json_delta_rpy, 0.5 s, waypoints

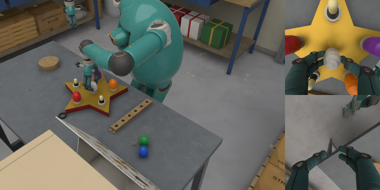R 318 -428 141, 0 1 -100, 15 99 1, 30, tips 0 -24 145, 12 23 146, -12 23 147. L 360 141 70, 0 0 -100, -76 -65 0, 33, tips 0 26 144, 12 -25 146, -12 -24 146. Base. Camera 576 1220 948, -32 -68 -66, -91 41 1

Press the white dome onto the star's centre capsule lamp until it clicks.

{"right": {"position": {"x": 0.7, "y": -0.2, "z": 1.2}, "rotation": {"roll": 0.0, "pitch": -0.1, "yaw": 0.0}, "thumb": {"thumb_x": 0.0, "thumb_y": 0.3, "thumb_z": -0.1}, "index": {"index_x": 0.0, "index_y": 0.8, "index_z": 0.1}, "middle": {"middle_x": 0.0, "middle_y": -0.1, "middle_z": 0.1}}, "left": {"position": {"x": 0.3, "y": 0.1, "z": 41.5}, "rotation": {"roll": 0.1, "pitch": 0.3, "yaw": 0.2}, "grip": 0.34, "thumb": {"thumb_x": 0.0, "thumb_y": 6.6, "thumb_z": 0.2}, "index": {"index_x": 0.0, "index_y": -7.2, "index_z": 0.1}, "middle": {"middle_x": 0.0, "middle_y": -7.4, "middle_z": 0.2}}}
